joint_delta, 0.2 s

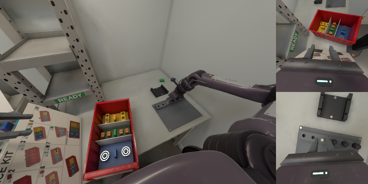R joints 106 89 -123 99 -51 0 -96, 473 -469 82, 37 10 -92, 26 -97 0, 26. L joints 97 88 -72 119 -76 35 -137, 422 258 336, 22 -60 -77, -97 -7 -23, 50. Torso joints 788. Base. Head -24 45. Camera 128 -34 646, 64 -29 -71, -41 -91 0

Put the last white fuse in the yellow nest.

R470487485490547499500500 B500500500 E501500
